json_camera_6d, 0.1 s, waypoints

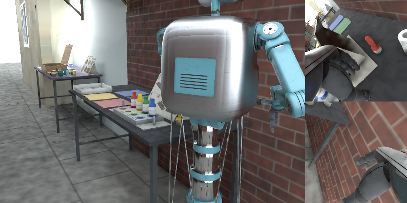R 595 127 1394, 0 98 22, 40 -20 89, 96, tips 15 -12 123, 21 106 124, 4 106 125. L 317 -22 1770, -1 98 22, 43 20 -88, 49, tips 15 -15 124, 21 -79 125, 4 -79 126. Base. Camera 532, 0 -98 -22
{"right": {"position": [0.595, 0.127, 1.394], "rotation": [-0.915, -0.085, 0.395, 0.404, -0.201, 0.892], "gripper": 0.096, "thumb": [0.015, -0.012, 0.123], "index": [0.021, 0.106, 0.124], "middle": [0.004, 0.106, 0.125]}, "left": {"position": [0.317, -0.022, 1.770], "rotation": [0.903, -0.088, 0.420, 0.429, 0.197, -0.882], "gripper": 0.049, "thumb": [0.015, -0.015, 0.124], "index": [0.021, -0.079, 0.125], "middle": [0.004, -0.079, 0.126]}, "base": [0.000, 0.000, 0.000]}

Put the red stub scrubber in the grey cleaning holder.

{"right": {"position": [0.595, 0.126, 1.394], "rotation": [-0.915, -0.086, 0.395, 0.404, -0.201, 0.892], "gripper": 0.096, "thumb": [0.015, -0.012, 0.123], "index": [0.021, 0.106, 0.124], "middle": [0.004, 0.106, 0.125]}, "left": {"position": [0.360, -0.026, 1.818], "rotation": [0.885, -0.103, 0.454, 0.466, 0.191, -0.864], "gripper": 0.049, "thumb": [0.016, -0.015, 0.124], "index": [0.021, -0.079, 0.126], "middle": [0.004, -0.079, 0.126]}, "base": [0.000, 0.000, 0.000]}
